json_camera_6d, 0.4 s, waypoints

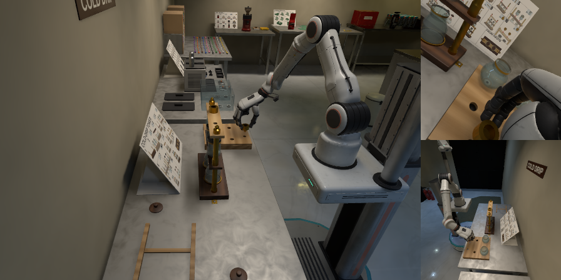R 204 -87 1520, -3 84 54, -100 0 -7, 33, tips 21 38 176, 34 92 178, 9 93 178, -14 58 84, -30 58 76. Base. Camera 840, 3 -85 -53
{"arm": {"position": [0.204, -0.087, 1.520], "rotation": [0.057, 0.537, -0.842, -0.998, 0.003, -0.066], "gripper": 0.033, "thumb": [0.021, 0.038, 0.176], "index": [0.034, 0.092, 0.178], "middle": [0.009, 0.093, 0.178], "ring": [-0.014, 0.058, 0.084], "little": [-0.030, 0.058, 0.076]}, "base": [0.000, 0.000, 0.000]}

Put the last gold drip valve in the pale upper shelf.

{"arm": {"position": [0.193, -0.137, 1.458], "rotation": [0.080, 0.531, -0.844, -0.996, 0.018, -0.083], "gripper": 0.019, "thumb": [0.023, 0.057, 0.172], "index": [0.033, 0.083, 0.176], "middle": [0.008, 0.083, 0.175], "ring": [-0.014, 0.060, 0.080], "little": [-0.030, 0.059, 0.073]}, "base": [0.000, 0.000, 0.000]}
